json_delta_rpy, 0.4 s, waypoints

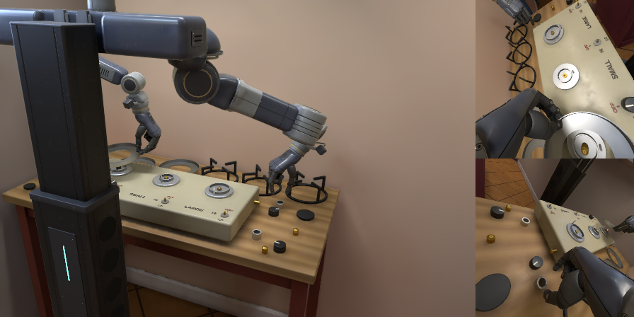R 419 -361 69, 0 0 -100, -64 77 0, 25, tips 15 19 125, 15 75 126, 6 43 74, -10 40 66, -21 39 59. L 337 137 160, -14 40 -90, -31 85 43, 0, tips 16 -40 124, 24 -52 125, 7 -51 125, -10 -43 56, -22 -42 51. Base. Camera -706 -613 637, 87 32 -37, 36 -93 3

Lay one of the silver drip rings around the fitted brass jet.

{"right": {"position": {"x": -0.1, "y": 0.1, "z": 0.1}, "grip": 0.26, "thumb": {"thumb_x": 0.2, "thumb_y": 0.1, "thumb_z": 0.0}, "index": {"index_x": 0.4, "index_y": -0.3, "index_z": 0.0}, "middle": {"middle_x": 0.0, "middle_y": 0.1, "middle_z": -0.5}, "ring": {"ring_x": 0.0, "ring_y": 0.0, "ring_z": -0.4}, "little": {"little_x": 0.3, "little_y": 0.0, "little_z": -0.1}}, "left": {"position": {"x": 6.3, "y": 2.1, "z": -7.1}, "rotation": {"roll": 1.5, "pitch": 2.5, "yaw": 0.0}, "thumb": {"thumb_x": 1.2, "thumb_y": -28.9, "thumb_z": -14.0}, "index": {"index_x": -2.2, "index_y": 9.2, "index_z": -4.7}, "middle": {"middle_x": -1.4, "middle_y": 7.2, "middle_z": -2.8}, "ring": {"ring_x": -0.2, "ring_y": -0.3, "ring_z": -0.1}, "little": {"little_x": 0.4, "little_y": 0.0, "little_z": 0.0}}, "base": {"forward": 0.0, "left": 0.1, "turn_left": 0.0}}
